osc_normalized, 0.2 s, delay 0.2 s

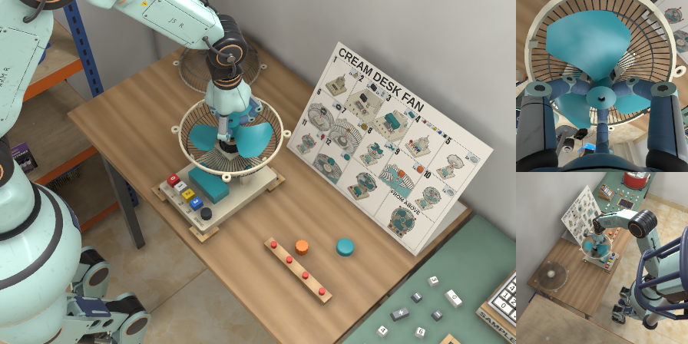R 434 -150 192, 4 2 -100, 7 -100 -1, 33, tips 0 -27 132, 21 12 132, -20 12 132. Base. Camera -75 -794 1168, 39 43 -81, 74 -67 0

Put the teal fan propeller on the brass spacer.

[0.001, 0.000, -0.039, 0.000, 0.000, 0.000, 0.74, 0.000, 0.000, 0.000, 0.000, 0.000, 0.000, 0.000, 0.000, 0.000, 0.000, 0.000, 0.000]
